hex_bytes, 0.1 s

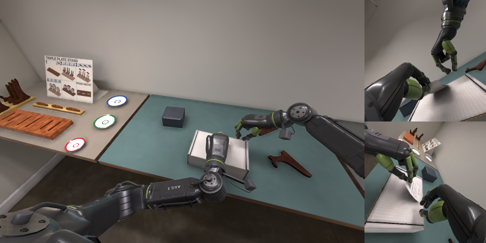R 257 454 419, -14 99 9, -79 -17 59, 7, tips 15 36 124, 24 59 126, 6 58 126, -10 40 66, -22 39 59. L 157 446 384, 22 65 73, -15 76 -63, 0, tips 15 -40 124, 24 -50 125, 6 -52 125, -10 -42 56, -22 -42 51. Base. Camera 591, 0 66 75, 100 0 0

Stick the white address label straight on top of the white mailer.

8538D286F80C7FB7FFEBA8008008008008008008008008008008008008008008007FB85B80D800800800FFF800800800800800800800800800800800800800800800800800800
